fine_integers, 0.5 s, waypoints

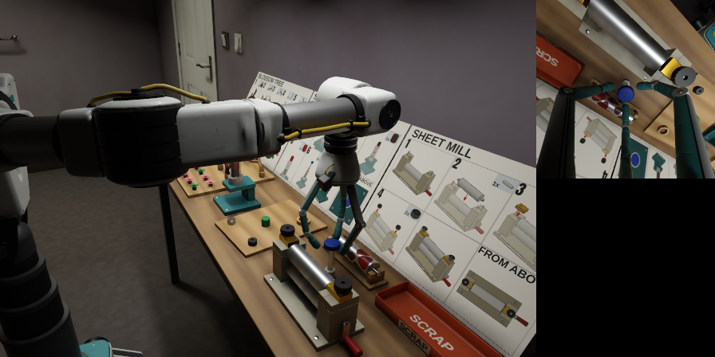R 660 -359 84, 0 0 -100, -23 97 0, 48, tips 0 -30 200, 26 15 200, -26 15 199. Base. Camera 305 -928 533, 32 85 -42, 93 -36 0
65985,-35908,8383,3568,-31175,-7,4791,0,-3002,19966,2639,1526,19958,-2639,1543,19946,0,0,0

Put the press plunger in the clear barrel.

65983,-35898,8284,3678,-31180,4,3773,0,-2502,19966,2239,1226,19958,-2238,1243,19946,6,7,-1
